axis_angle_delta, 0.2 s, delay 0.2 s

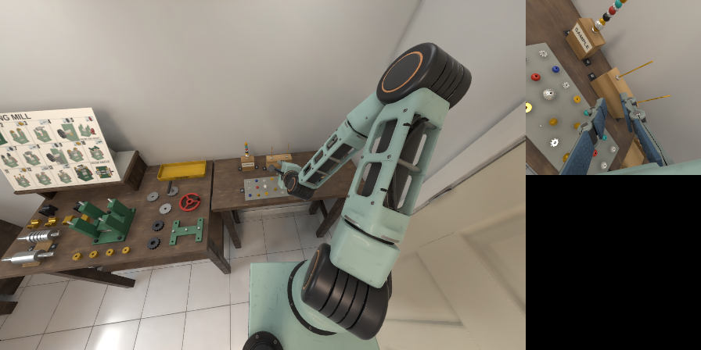R 529 45 115, 81 13 -57, 59 -21 78, 27. Base. Camera -4 134 734, 62 -1 -79, -2 -100 0

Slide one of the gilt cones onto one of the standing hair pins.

position: -2.2 2.1 -0.6; rotation: -0.71 0.31 0.64 32.1
base: 0.0 0.0 0.0
